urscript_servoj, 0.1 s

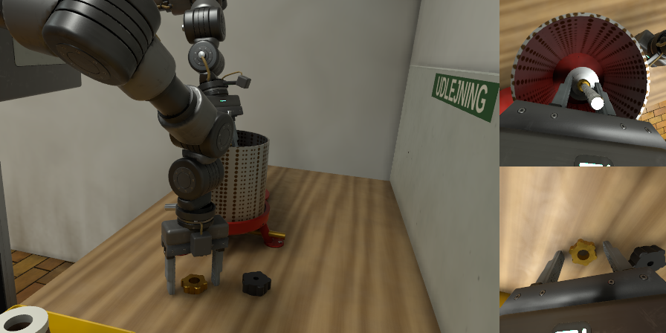R joints 85 25 -125 91 -53 -6 -140, 505 -232 13, 0 0 -100, 90 44 0, 74. L joints 105 8 -116 104 -49 -9 -39, 535 -2 210, 28 -27 -92, -69 -73 0, 39. Torso joints 745. Base. Camera 600 -858 426, -1 96 -28, 100 3 7
servoj([1.4797, 0.4362, -2.1817, 1.5944, -0.9229, -0.0970, -2.4453]) # right
rq_move(84) # right
servoj([1.8310, 0.1397, -2.0260, 1.8221, -0.8542, -0.1629, -0.6728]) # left
rq_move(164) # left
set_torso([0.745])
set_base([0.000, 0.000, 0.0000])

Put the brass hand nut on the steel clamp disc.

servoj([1.4792, 0.4356, -2.1817, 1.5920, -0.9227, -0.0956, -2.4467]) # right
rq_move(174) # right
servoj([1.8310, 0.1329, -2.0286, 1.8181, -0.8591, -0.1638, -0.6715]) # left
rq_move(88) # left
set_base([0.000, 0.000, -0.0002])
